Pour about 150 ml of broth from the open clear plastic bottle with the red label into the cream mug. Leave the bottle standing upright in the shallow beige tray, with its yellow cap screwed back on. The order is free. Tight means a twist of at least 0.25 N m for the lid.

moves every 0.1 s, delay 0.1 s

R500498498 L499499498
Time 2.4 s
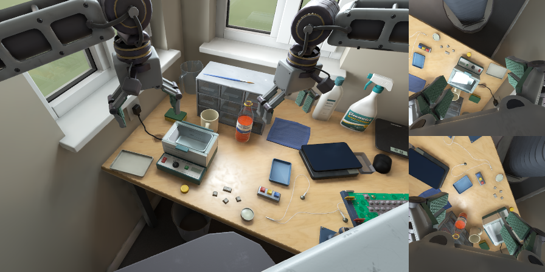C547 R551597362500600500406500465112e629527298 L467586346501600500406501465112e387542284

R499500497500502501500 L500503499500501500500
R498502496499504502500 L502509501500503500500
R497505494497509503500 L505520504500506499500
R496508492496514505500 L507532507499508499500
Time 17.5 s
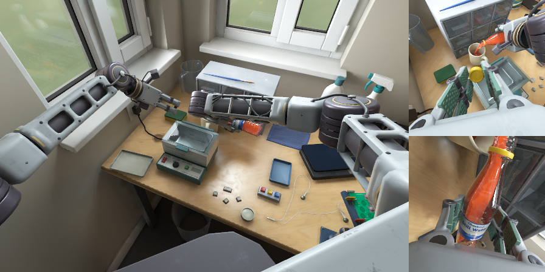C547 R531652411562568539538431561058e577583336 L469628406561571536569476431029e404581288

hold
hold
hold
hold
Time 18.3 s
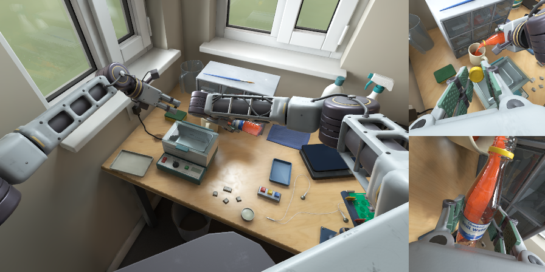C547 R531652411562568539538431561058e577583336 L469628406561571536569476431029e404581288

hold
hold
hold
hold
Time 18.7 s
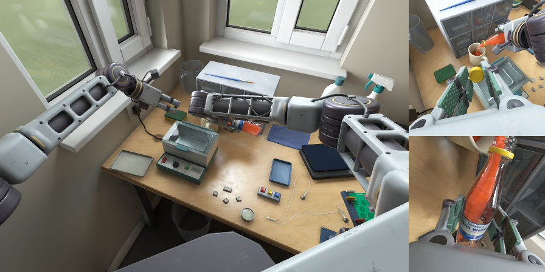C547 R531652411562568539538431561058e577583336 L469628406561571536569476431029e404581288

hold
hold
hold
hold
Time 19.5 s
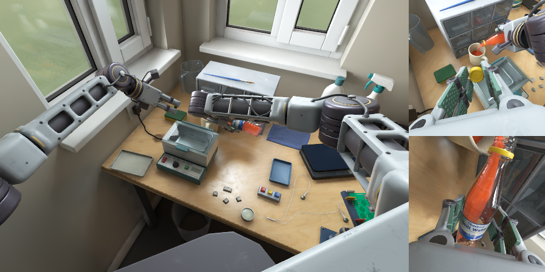C547 R531652411562568539538431561058e577583336 L469628406561571536569476431029e404581288

hold
hold
hold
hold
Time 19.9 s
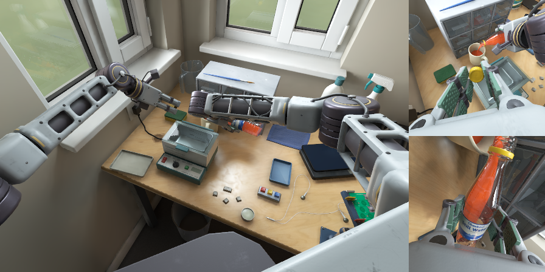C547 R531652411562568539538431561058e577583336 L469628406561571536569476431029e404581288

R499500499501500502500
R499503499503500504500
R500505498505500507500
R499507498507500510500
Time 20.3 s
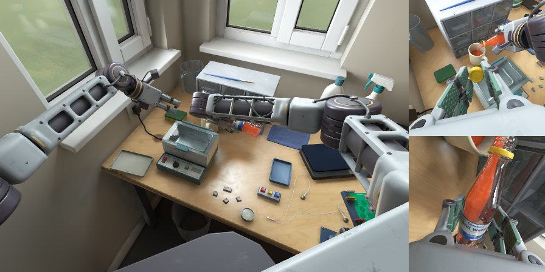C547 R531654411559570541541431559058e578584335 L469628406561571536568476431029e404581288

R499508499507500511500
R499508499507500510500
R499506499506500508500
R499504499504500506500
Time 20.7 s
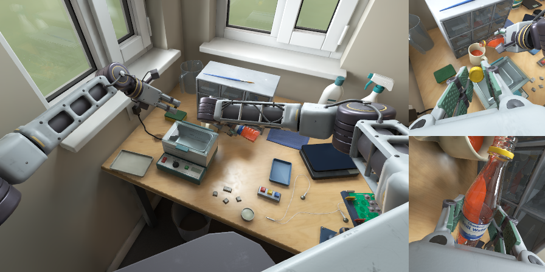C547 R531658411548573548552432552058e585585333 L469628406561571536569476431029e404581288

R499500498502500503500
R500498498
hold
hold
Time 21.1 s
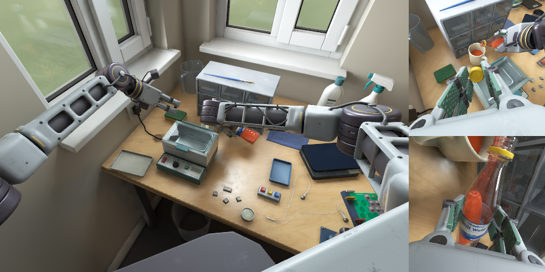C547 R530659411545574550555433550058e587586332 L469628406561571536569476431029e404581288

hold
hold
hold
hold
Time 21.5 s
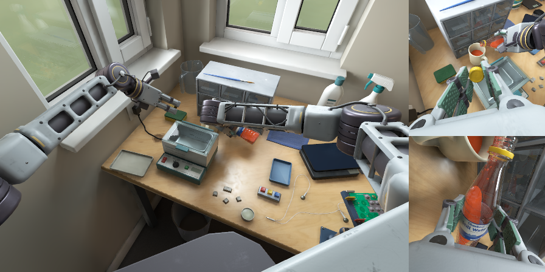C547 R530659411545574550555433550058e587586332 L469628406561571536569476431029e404581288

hold
hold
hold
hold
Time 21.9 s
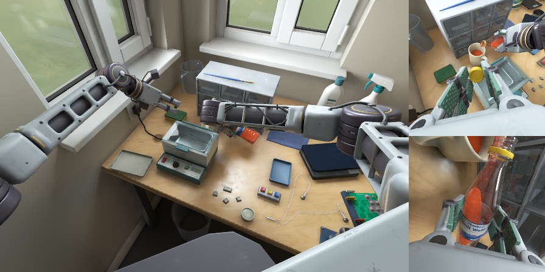C547 R530659411545574550555433550058e587586332 L469628406561571536569476431029e404581288

R499496499502500502500 L497496495498497499500
R498493500504500505500 L494493493494493499500
R497488501506500509500e510494498 L490489489489488498500
R496483502508500512500 L488485484485484498500
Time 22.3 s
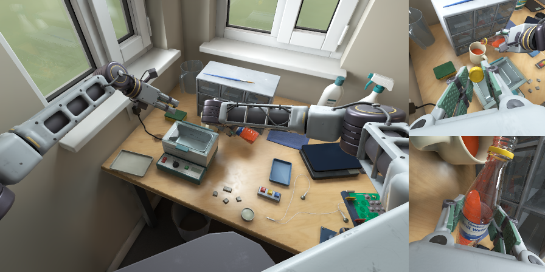C547 R530658412541574553558434547058e589585331 L467626404559573535573471438029e402580287

R494476503511500516500 L484482481482480498500
R491470503512500518500 L482481480480477497500
R490461505513500519500 L481480480480475497500
R488454507514500520500 L481480479480475498500
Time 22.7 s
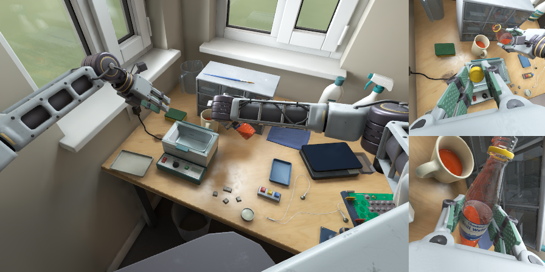C547 R528649413526573563571441539058e598582328 L461620398552579532584458467029e393575285

R483453505514499521500 L481479479480473498500
R477456499514498522500 L480480478480472498500
R468465490514496523500 L480479478480471499500
R460474482513494523500 L480479478481470500500
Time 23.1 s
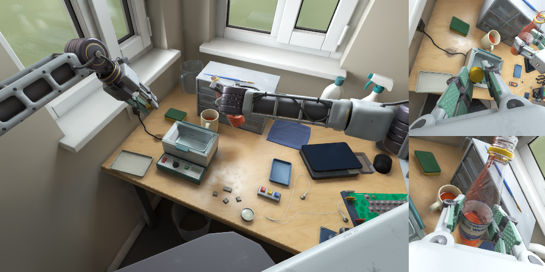C547 R519629415500561579588463529058e607578323 L452612389541587526586453521029e386568282

R451483474513491522500 L480479478482470500500
R446489468512490522500 L480479478484469501500
R442493465511490520500 L480478478485469501500
R442494467509492517500 L480479478485469502500
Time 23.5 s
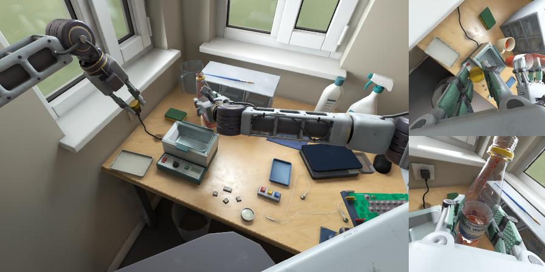C547 R498623404472541587593487536058e608583320 L444603380530593520566465567029e381561280

R440496471507494513500 L480479478486468502500
R439498475505495509500e460526511 L481478478487467503500
R438500478503497505500 L481478478488467504500
R438501480 L480479478489467505500
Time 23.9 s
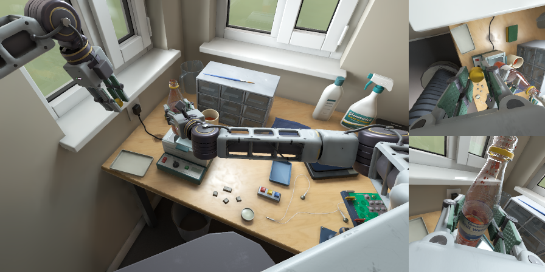C547 R472623393459526587590499543058e597594323 L436595372519597513527483595029e377554277

R437501481 L480479478490467505500
R437500481 L480478478491467506500
R440502482 L482479479492470506500
R444505482 L486482482494473505500
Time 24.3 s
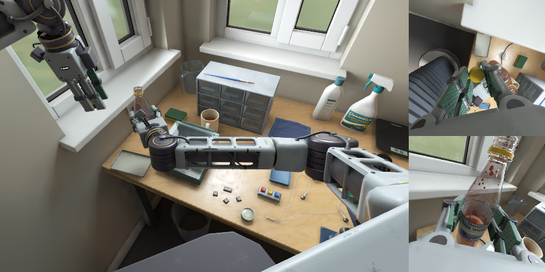C547 R445624386458526587590500543058e573603327 L427587363506600505480496598029e374547273

R454512485 L490487486496479504500
R465520489 L493490491497486503500
R480531494 L497494495498493502500
R492539497
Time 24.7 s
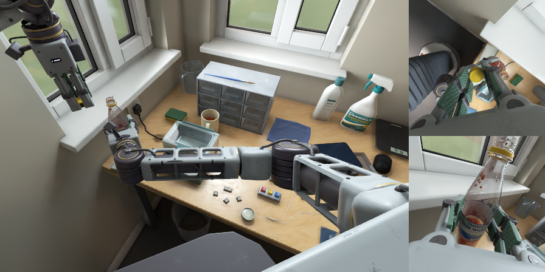C547 R427631381458526587590500543058e553608325 L423582358501600500455500589029e373543272

R500541499e492508492
R503536500
R503527499
R502518499
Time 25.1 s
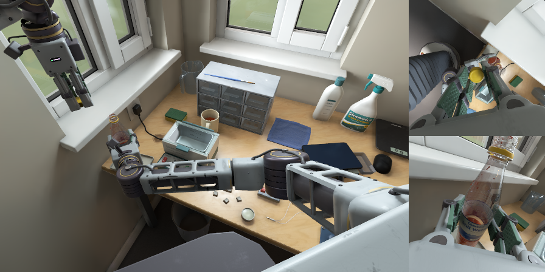C547 R425647381458526587590500543058e548612321 L423582358500600500454500589029e373543272

R502508499
R501502499
hold
hold
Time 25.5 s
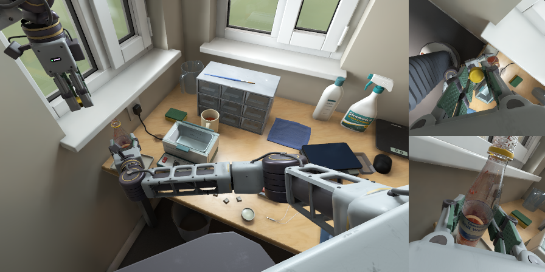C547 R425651380458526587590500543058e548614320 L423582358500600500454500589029e373543272

hold
hold
hold
L502499500
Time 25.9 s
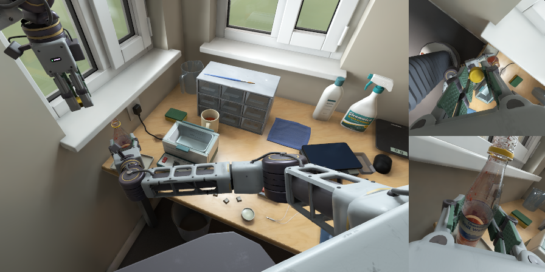C547 R425651381458526587590500543058e547614320 L423582358500600500454500589029e373543272

L503499500
hold
hold
R502503500 L501503502500498500500
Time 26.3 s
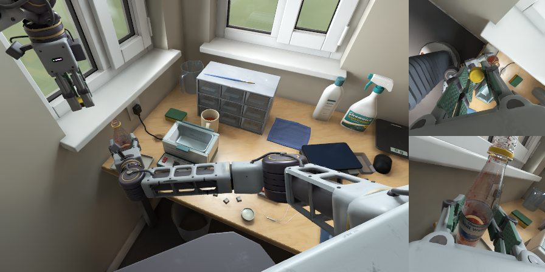C547 R425651381458526587590500543058e547614320 L423582358500600500454500589029e373543272

R502508500 L502509507500496500500
R502512499 L505518514500494500500
R502512499 L506525521500492500500
R503509500 L508533527501489500500
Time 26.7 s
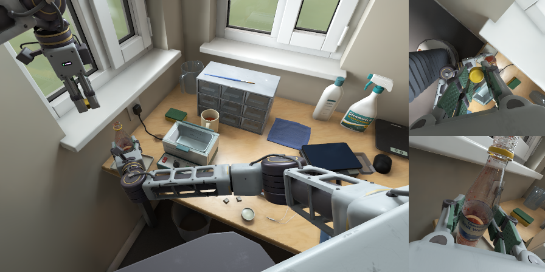C547 R426656381458526587590500543058e547614319 L424588363501600499448501586029e376545275

R502504500 L508537530501488501500
R502502499 L508539529501488501500
L507537528502489501500
R501502499 L506534522502491500500
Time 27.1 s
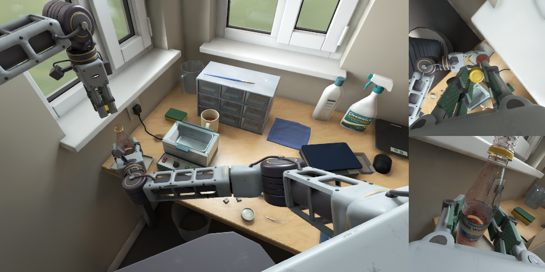C547 R426657381458526587590500543058e546615319 L427605376500600499435501576029e385551283

L504530517501494500500
L502525511
L502519506
L501512502
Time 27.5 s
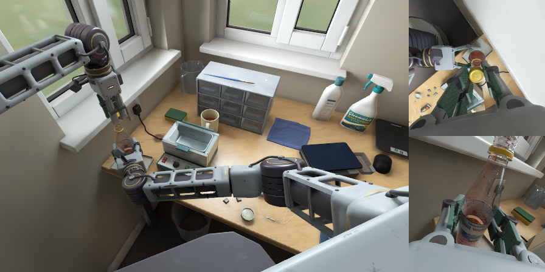C547 R426657381458526587590500543058e546615318 L429617382500600499429501571029e392556288

L501507501
L500503500
hold
hold
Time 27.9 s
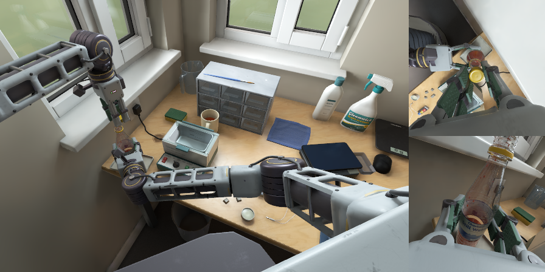C547 R426657381458526587590500543058e546615318 L429621383500600500429500571029e394558288

hold
hold
hold
hold
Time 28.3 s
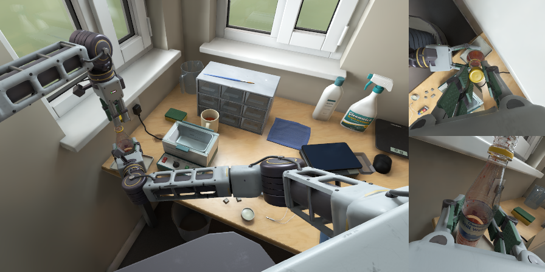C547 R426657381458526587590500543058e546615319 L429621383500600500429500571029e393558288

hold
L498500497
L497502495
L495504494
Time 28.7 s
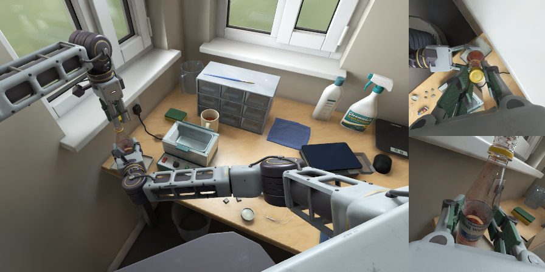C547 R426657381458526587590500543058e546615318 L428621383500600500429500571029e393558288

L496504494
L497503495
L499503497
L500503499
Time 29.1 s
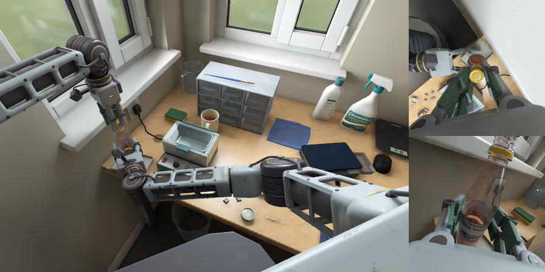C547 R426657381458526587590500543058e546615319 L427623381500600500429500571029e391559287

L501503500
L501503499
L500504499
L500503499
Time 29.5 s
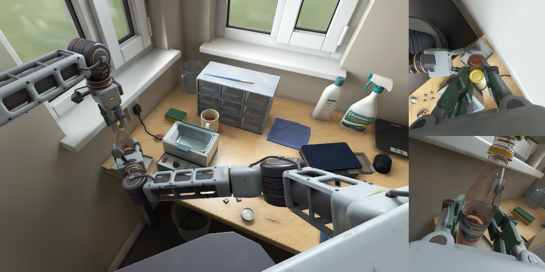C547 R426657381458526587590500543058e546615319 L427625381500600500429500571029e391560287

L500502499
hold
hold
hold
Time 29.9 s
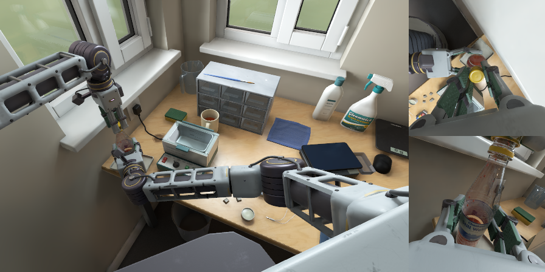C547 R426657381458526587590500543058e546615318 L427626381500600500429500571029e391561287

L500500499500510500500
L500501499500523500500
L501501499500532500500
L500500499500538500500
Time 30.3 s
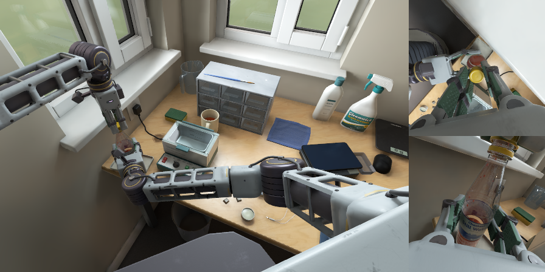C547 R426657381458526587590500543058e546615318 L427627381500600500446500584029e391561287

L500500499500541500500
L500500499500541500500
L500500499500541500500
L500500499500541500500
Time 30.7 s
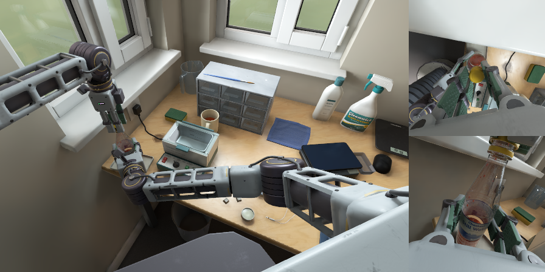C547 R425657381458526587590500543058e546615319 L427627381500600500503500600029e391561287

L500500499500541500500
L500500499499541500500
L500500499499541501500
L500500499500541501500
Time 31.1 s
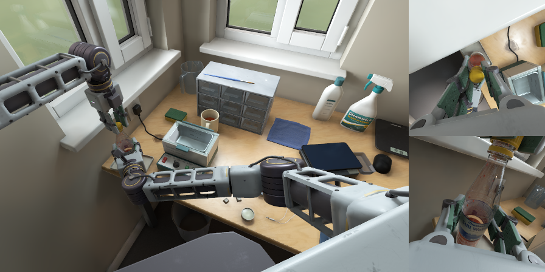C547 R425657381458526587590500543058e546615319 L427627381501600500559500580029e391561287

L500500499500541501500
L500500499499542501500
L500500499499542501500
L500500499500541501500
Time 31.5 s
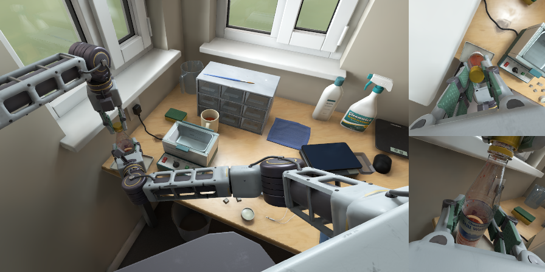C547 R426657381458526587590500543058e546615319 L427627381501600500595499532029e391561287

L500500499500541501500
L500500499500541501500
L500500500500541502500
L500500500500541502500
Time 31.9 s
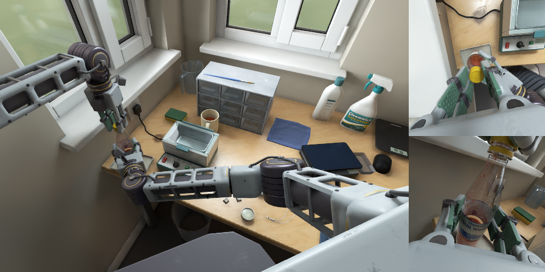C547 R426657381458525587590500543058e546615319 L427627381501600500596499472029e390561286

L500500500500541502500
L500500499500541502500
L500500499500542501500
L500500500500542501500
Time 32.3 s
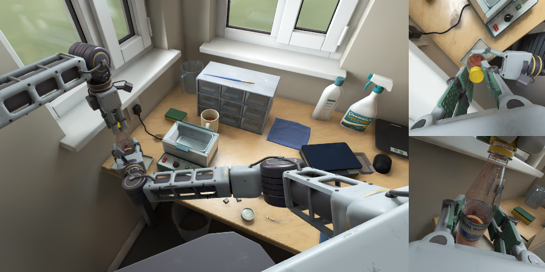C547 R426657381458525587590500543058e546615319 L427627381501600499563499422029e391560287

L500499500501541501500
L501500500501541501500
L501500499501541501500
L501500499501541501500
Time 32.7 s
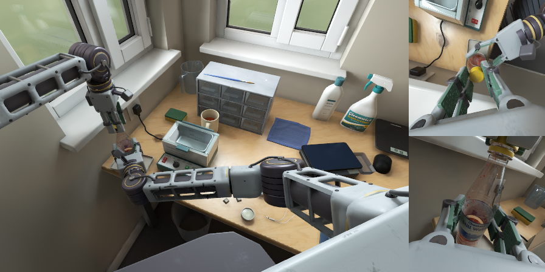C547 R426657381458525587590500543058e546615318 L427627381501600499514499401029e391560287

L501499500500541501500
L501499500500541501500
L501499500500542500500
L500499499500542500500
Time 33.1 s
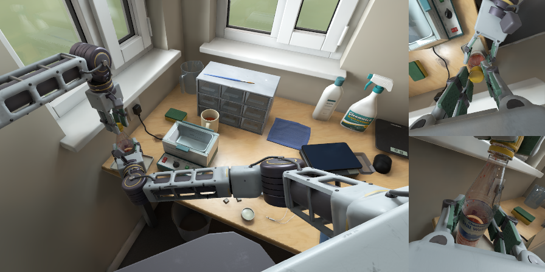C547 R426657381458525587590500543058e546615318 L427627381500600500449500414029e391560287

L500499499500541500500
L501499499500537500500
L501499499500532500500
L501499499501521500500
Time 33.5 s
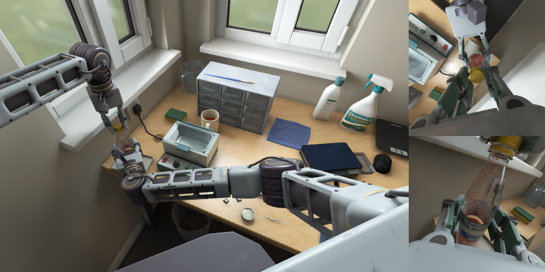C547 R426658381459526588591500542058e546615318 L427628381500600500414500449029e391560287

hold
L500499499
hold
R502500500499499500535 L500499499500501501517
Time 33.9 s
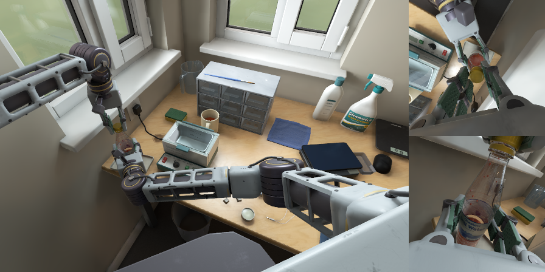C547 R426658381459526587590500543057e546615318 L427628381501600500407501464029e391560287

hold
hold
hold
hold
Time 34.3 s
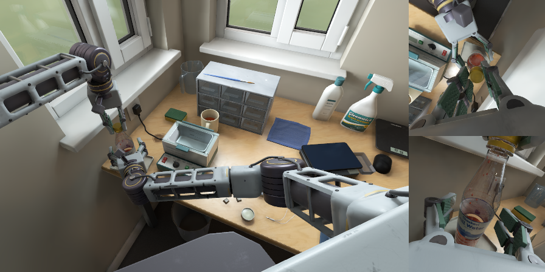C547 R426658381458526587590500543093e546615318 L427628381500600500406500465031e391560286

hold
hold
R502497495 L501494499
R505494491 L502489499500500500520
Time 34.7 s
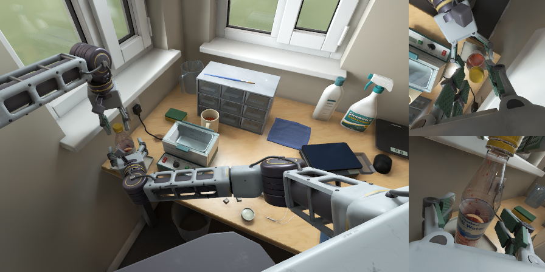C547 R426658381458526587590500543093e547615318 L427628381500600500406500465046e391560286

R508489483 L504479497
R512484476 L508471495
R514481472 L512467494
R514479472 L515468493
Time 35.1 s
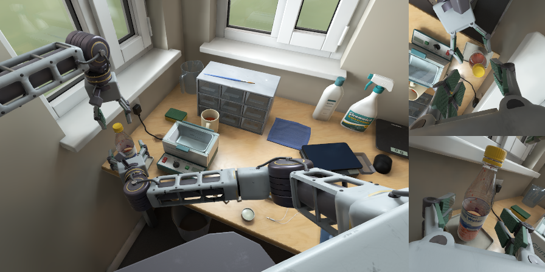C547 R430653373458527587590500544093e552616318 L429618380500600500406500465066e390556286

R511482478 L513474493
R507487485 L510482495
R503493492 L506491497
hold
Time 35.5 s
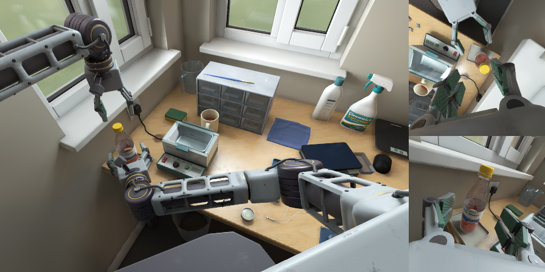C547 R433647365458527587590500544093e557617318 L433609378500600500406500465066e390552286

hold
hold
R501498499
hold
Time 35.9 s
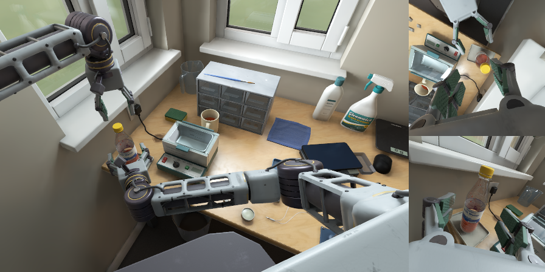C547 R434647364458526587590500543093e557617318 L434609378500600500406500465066e390552286

hold
R502499499
hold
hold
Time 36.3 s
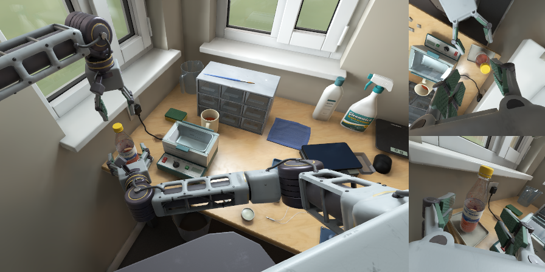C547 R434647364458526587590500543093e558617318 L434609378500600500406500465066e390552286

hold
hold
hold
hold
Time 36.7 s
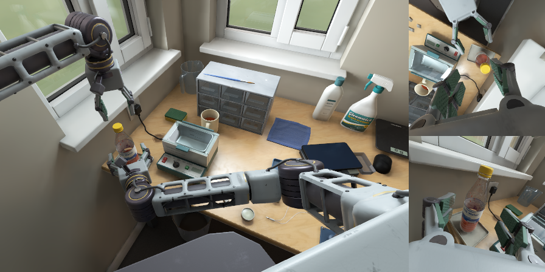C547 R434647364458526587590500543093e558617318 L434609378500600500406500465066e390552286

hold
hold
hold
hold
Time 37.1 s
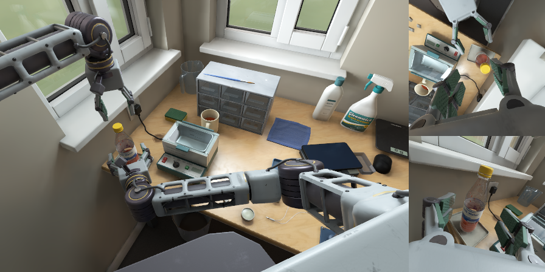C547 R434647364458526587590500543093e558617318 L434609378500600500406500465066e390552286

hold
hold
hold
hold
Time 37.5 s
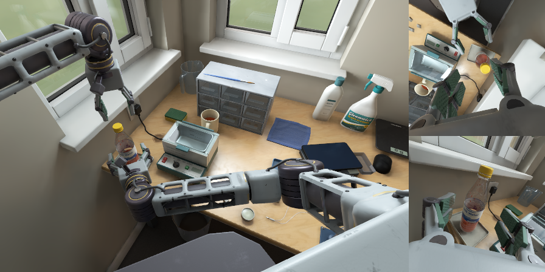C547 R434647364458526587590500543093e558617318 L434609378500600500406500465066e390552286

hold
hold
hold
hold
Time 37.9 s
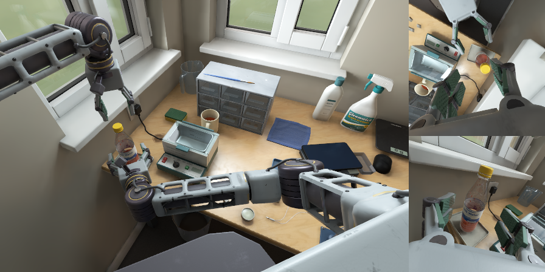C547 R434647364458526587590500543093e558617318 L434609378500600500406500465066e390552286

done
